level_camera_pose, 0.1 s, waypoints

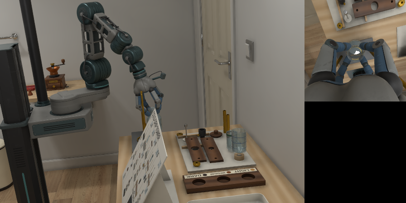R -39 517 1559, 26 96 -5, -80 19 -58, 40, tips 0 -29 157, 30 0 157, 0 30 157, -29 0 157. Base. Camera 692, -2 29 96, 100 8 0
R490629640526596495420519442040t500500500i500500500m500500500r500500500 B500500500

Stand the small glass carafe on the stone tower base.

R479636642526596495420519443026t500511496i482500493m500482493r516500494 B500500501
